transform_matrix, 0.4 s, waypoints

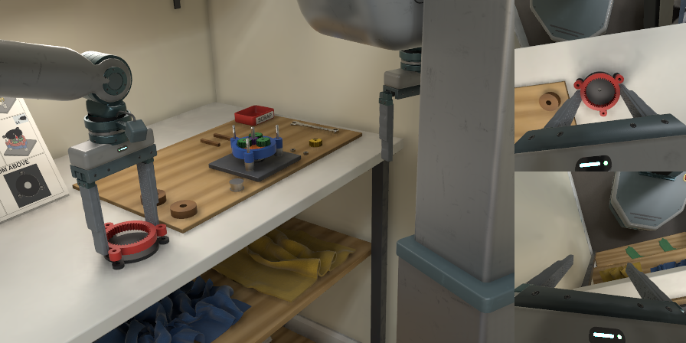R 415 -316 32, 0 0 -100, 0 100 0, 128. L 391 298 31, 0 0 -100, -38 92 0, 91. Base. Camera -481 466 486, 83 -39 -39, -45 -89 -7
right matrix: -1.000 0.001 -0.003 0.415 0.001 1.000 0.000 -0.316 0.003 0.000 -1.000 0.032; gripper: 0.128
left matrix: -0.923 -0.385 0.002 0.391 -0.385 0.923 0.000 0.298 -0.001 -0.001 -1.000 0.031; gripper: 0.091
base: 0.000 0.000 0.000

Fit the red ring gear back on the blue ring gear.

right matrix: -1.000 0.001 -0.002 0.415 0.001 1.000 0.001 -0.316 0.002 0.001 -1.000 0.032
left matrix: -0.923 -0.385 -0.001 0.466 -0.385 0.923 0.000 0.165 0.001 0.000 -1.000 0.093; gripper: 0.087
